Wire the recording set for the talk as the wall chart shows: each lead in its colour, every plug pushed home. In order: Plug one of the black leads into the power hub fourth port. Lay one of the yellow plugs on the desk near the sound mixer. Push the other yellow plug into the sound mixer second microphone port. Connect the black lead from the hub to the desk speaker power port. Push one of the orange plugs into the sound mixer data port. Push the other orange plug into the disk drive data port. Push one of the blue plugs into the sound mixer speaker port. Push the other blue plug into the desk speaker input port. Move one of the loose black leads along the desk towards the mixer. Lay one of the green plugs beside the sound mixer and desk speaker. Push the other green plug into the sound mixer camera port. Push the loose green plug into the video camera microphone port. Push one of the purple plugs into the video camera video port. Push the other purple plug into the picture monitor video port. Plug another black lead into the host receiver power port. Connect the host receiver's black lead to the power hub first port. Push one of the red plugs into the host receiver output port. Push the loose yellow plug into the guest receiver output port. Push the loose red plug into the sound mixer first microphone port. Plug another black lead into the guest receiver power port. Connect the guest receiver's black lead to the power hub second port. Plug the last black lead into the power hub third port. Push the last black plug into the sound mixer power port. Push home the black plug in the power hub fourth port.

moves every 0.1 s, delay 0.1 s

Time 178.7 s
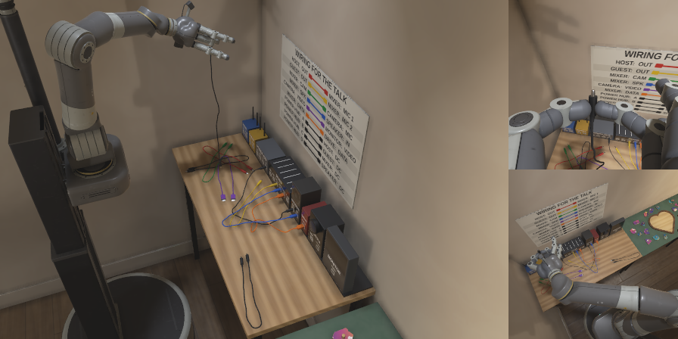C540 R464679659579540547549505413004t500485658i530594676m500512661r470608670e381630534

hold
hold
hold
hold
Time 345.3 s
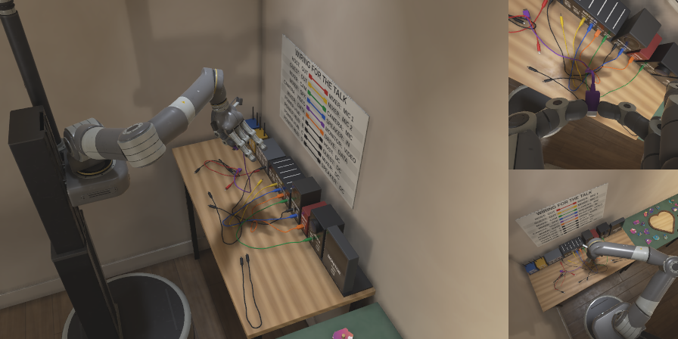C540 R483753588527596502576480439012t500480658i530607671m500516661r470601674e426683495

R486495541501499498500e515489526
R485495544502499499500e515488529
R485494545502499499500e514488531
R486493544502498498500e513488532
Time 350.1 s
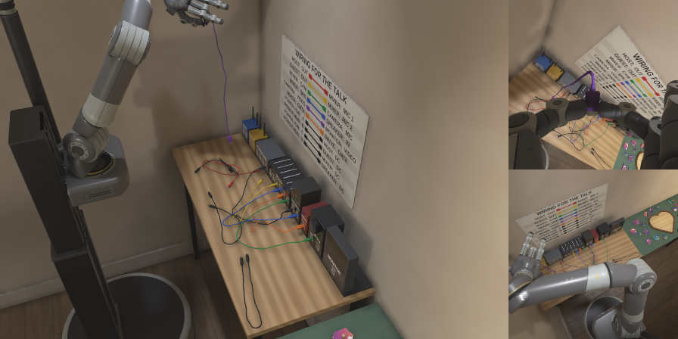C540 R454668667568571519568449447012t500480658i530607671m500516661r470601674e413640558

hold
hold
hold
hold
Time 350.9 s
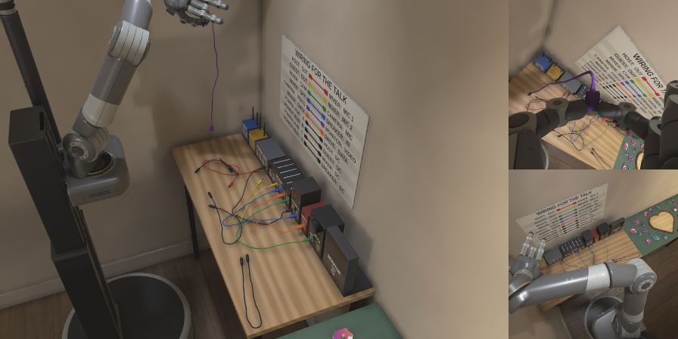C540 R454668667568571519568449447012t500480658i530607671m500516661r470601674e413640558

hold
hold
hold
hold
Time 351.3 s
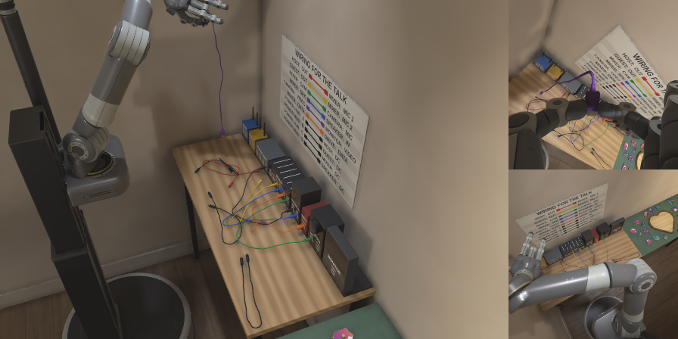C540 R454668667568571519568449447012t500480658i530607671m500516661r470601674e413640558

hold
hold
hold
hold
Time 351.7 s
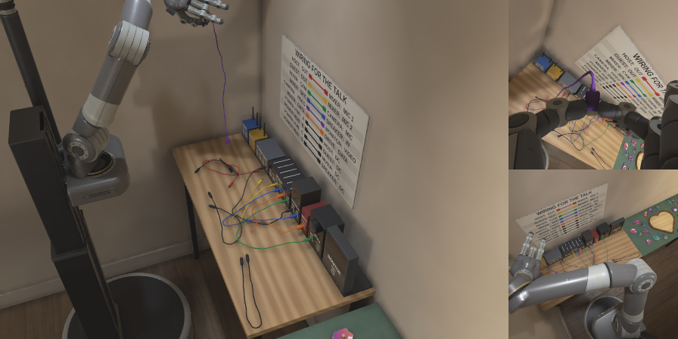C540 R454668667568571519568449447012t500480658i530607671m500516661r470601674e413640558

hold
hold
hold
hold
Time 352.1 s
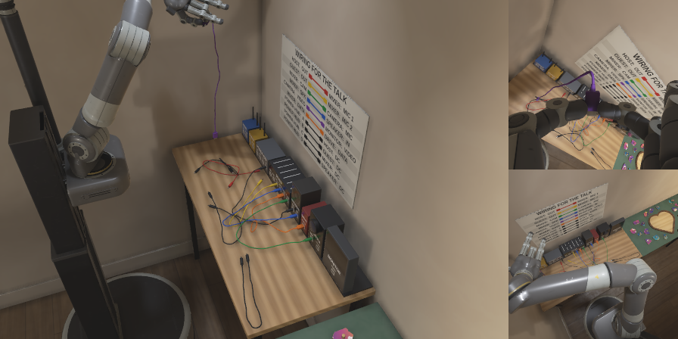C540 R454668667568571519568449447012t500480658i530607671m500516661r470601674e413640558

hold
hold
hold
hold
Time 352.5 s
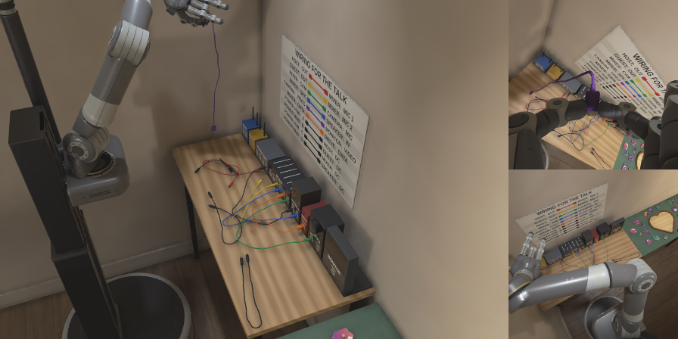C540 R454668667568571519568449447012t500480658i530607671m500516661r470601674e413640558

hold
hold
hold
hold
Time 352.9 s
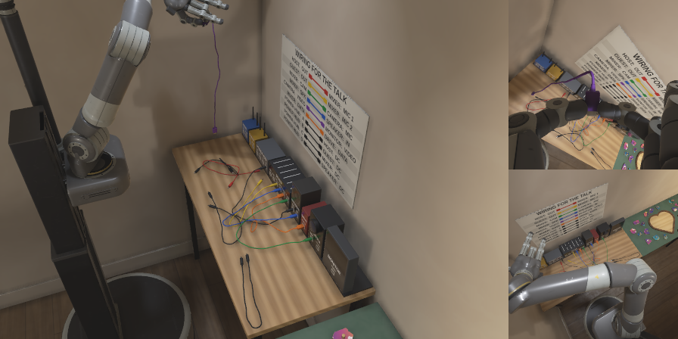C540 R454668667568571519568449447012t500480658i530607671m500516661r470601674e413640558

hold
hold
hold
Rt500516490m500474481
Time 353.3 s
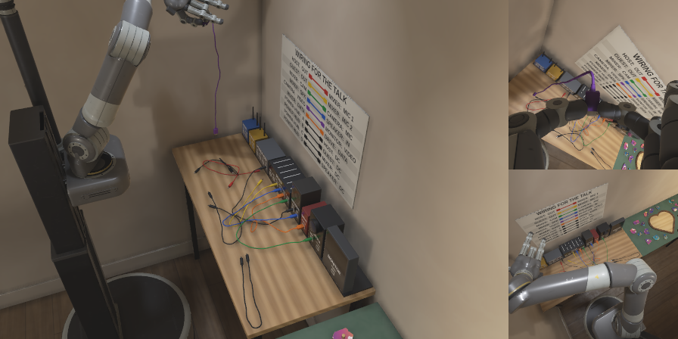C540 R454668667568571519568449447012t500480658i530607671m500516661r470601674e413640558

hold
hold
hold
hold
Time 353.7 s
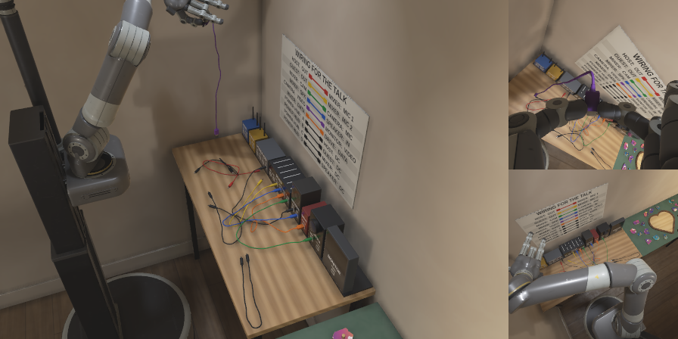C540 R454668667568571519568449447012t500480659i530607671m500515660r470601674e413640558

hold
hold
hold
hold
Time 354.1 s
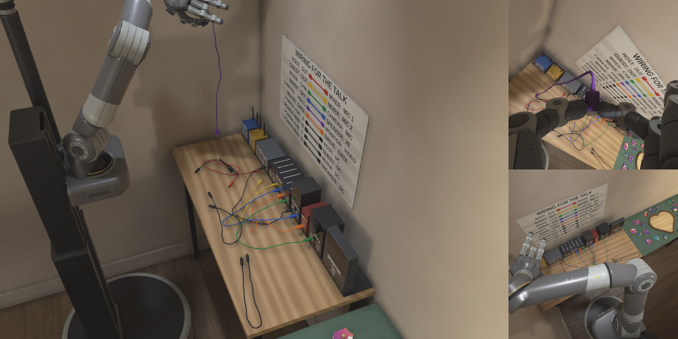C540 R454668667568571519568449447012t500480659i530607671m500515660r470601674e413640558

hold
hold
hold
hold
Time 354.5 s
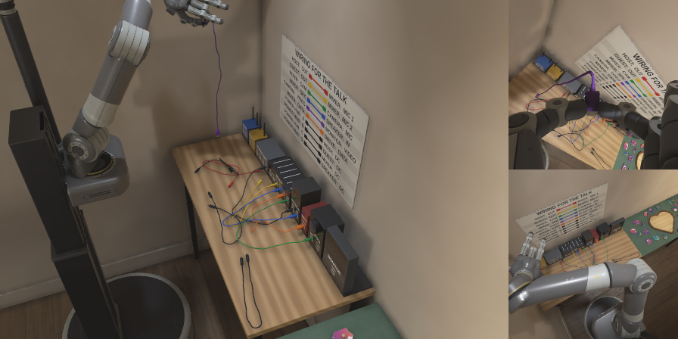C540 R454668667568571519568449447012t500480659i530607671m500515660r470601674e413640558

hold
hold
hold
hold
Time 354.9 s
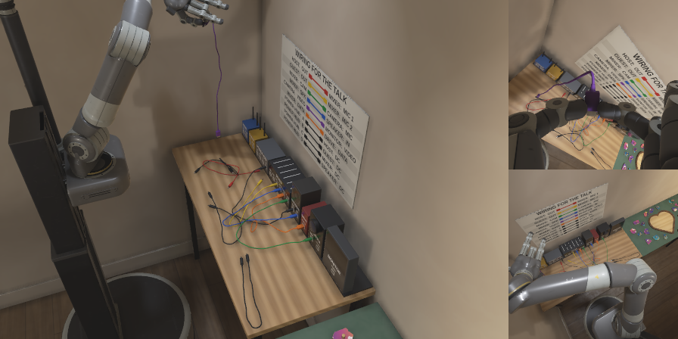C540 R454668667568571519568449447012t500480659i530607671m500515660r470601674e413640558

hold
hold
hold
hold
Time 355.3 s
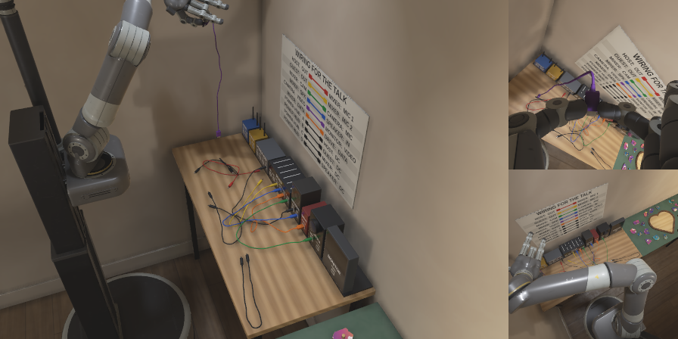C540 R454668667568571519568449447012t500480659i530607671m500515660r470601674e413640558

hold
hold
hold
hold
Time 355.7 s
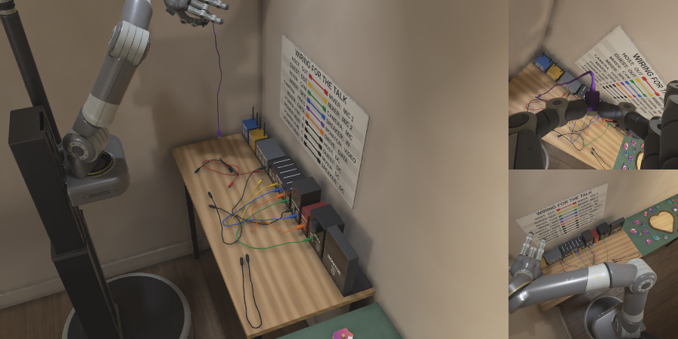C540 R454668667568571519568449447012t500480659i530607671m500515660r470601674e413640558

hold
hold
hold
hold
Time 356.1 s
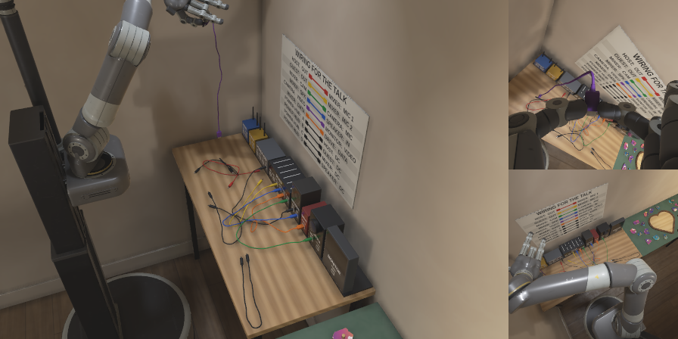C540 R454668667568571519568449447012t500480659i530607671m500515660r470601674e413640558

hold
hold
hold
hold
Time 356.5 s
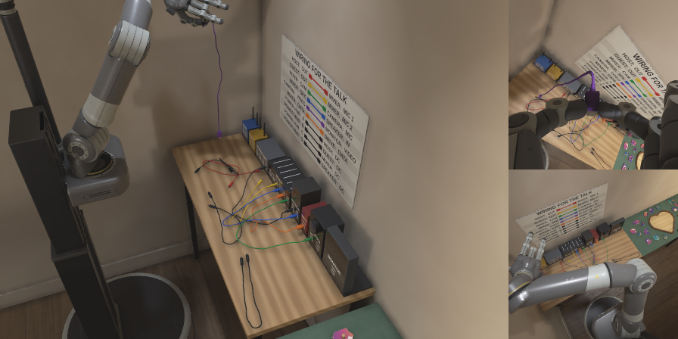C540 R454668667568571519568449447012t500480659i530607671m500515660r470601674e413640558

hold
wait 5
Rt500517489m500475483
hold
R501500498501501500500
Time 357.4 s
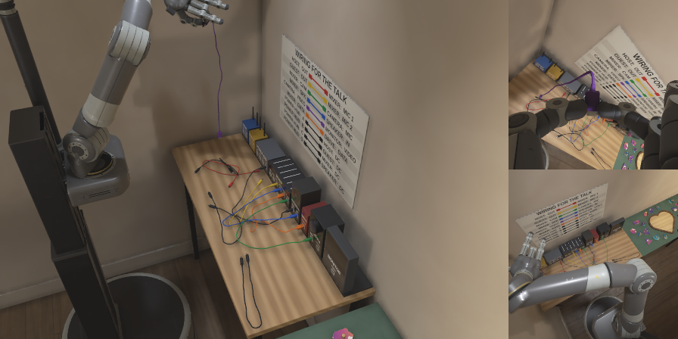C540 R454668667568571519568449447012t500480659i530607671m500515660r470601674e413640558

R503500491503504501500
R506501483505508503500
R510501473507513506500
R512502465510516507500e494498475
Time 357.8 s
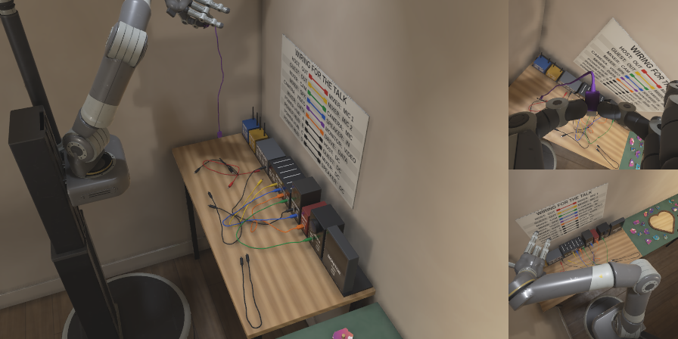C540 R456669662567572517565454439012t500480659i530607671m500515660r470601674e412639555

R514503460512519507500e495500470
R516503457513520507500
R516503456514521506500
R515503456514522505500
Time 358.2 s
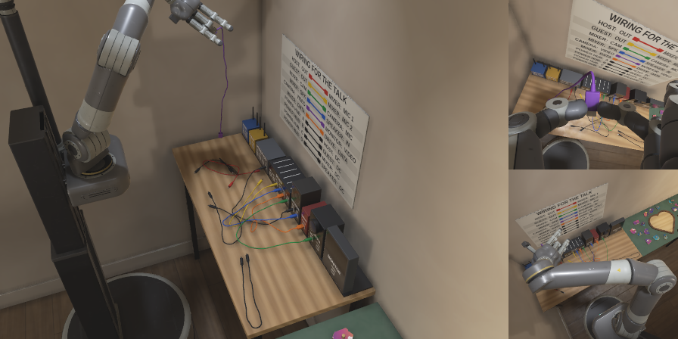C540 R463670644563576513547475415012t500480659i530607671m500515660r470601674e409639542

R514503456514522503500
R515503456514522502500
R516503457514521501500e489506470
R516504457513521501500e489506472
